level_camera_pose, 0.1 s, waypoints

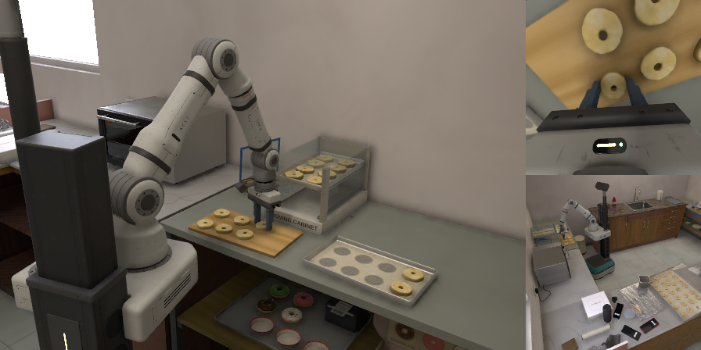R 12 691 1396, -1 100 0, -63 -1 77, 48. Base. Camera 719, 1 35 94, 100 -2 0
R503673599499600500437499577048 B500500500

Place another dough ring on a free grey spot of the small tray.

R506665597499600499437500578047 B499500500
